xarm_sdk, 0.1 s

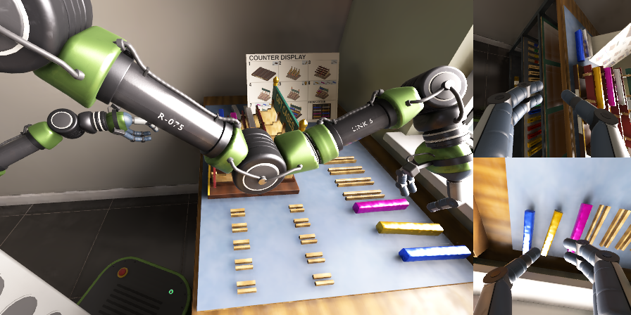R 323 -825 149, 5 -16 -99, 78 62 -6, 36, tips 0 -27 146, 12 26 147, -12 26 146. L 419 -33 97, 66 -39 -64, 18 -75 64, 28, tips 0 23 146, 12 -22 147, -12 -22 146. Base. Camera -108 -528 523, 73 24 -64, 31 -95 1
right.set_servo_cartesian([323.0, -824.6, 149.1, -176.5, 8.7, 129.3])
right.set_gripper_position(240)
right.move_thumb(0.0, -27.0, 145.7)
right.move_index(11.5, 25.5, 146.9)
right.move_middle(-11.5, 25.8, 146.5)
left.set_servo_cartesian([419.3, -32.8, 97.4, 134.8, -25.3, 36.4])
left.set_gripper_position(191)
left.move_thumb(0.0, 23.1, 145.6)
left.move_index(11.5, -22.3, 146.8)
left.move_middle(-11.5, -22.3, 146.5)
base.move(0.0, 0.0, 0.0)

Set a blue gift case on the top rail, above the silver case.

right.set_servo_cartesian([293.0, -873.1, 116.7, -175.7, 9.4, 117.4])
right.move_thumb(0.0, -27.1, 145.6)
right.move_index(11.5, 25.6, 146.8)
right.move_middle(-11.5, 25.9, 146.4)
left.set_servo_cartesian([416.7, -23.8, 94.9, 133.7, -25.8, 37.2])
left.set_gripper_position(189)
left.move_thumb(0.0, 23.2, 145.6)
left.move_index(11.5, -22.2, 146.7)
left.move_middle(-11.5, -22.2, 146.4)
base.move(0.1, 0.0, 0.0)
